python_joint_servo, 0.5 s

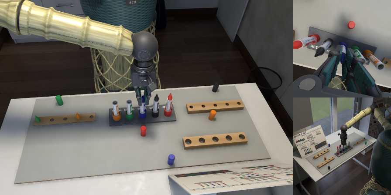R joints 107 39 66 117 97 73 -94, 640 -90 132, 0 0 -100, -20 -98 0, 12. Torso joints 661. Camera 1171 -267 781, -61 22 -76, 32 95 2
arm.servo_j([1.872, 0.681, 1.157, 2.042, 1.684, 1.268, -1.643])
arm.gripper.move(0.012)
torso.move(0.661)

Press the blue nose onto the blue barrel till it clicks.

arm.servo_j([1.889, 0.686, 1.163, 2.044, 1.706, 1.280, -1.649])
arm.gripper.move(0.000)
